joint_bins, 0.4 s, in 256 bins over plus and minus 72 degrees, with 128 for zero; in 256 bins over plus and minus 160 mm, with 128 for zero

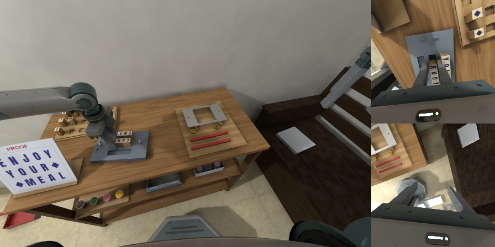R joints 123 82 -89 121 -68 115 -119, 388 -473 325, 0 0 -100, -30 -96 0, 102. L joints 92 57 -105 122 84 -78 -24, 500 294 48, 0 1 -100, 100 0 0, 29. Torso joints 663. Base. Camera 131 -6 584, 65 -4 -76, -6 -100 0

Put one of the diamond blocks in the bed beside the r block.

128 128 128 128 128 128 128 203 133 129 132 126 136 123 125 57 128 128 128 128
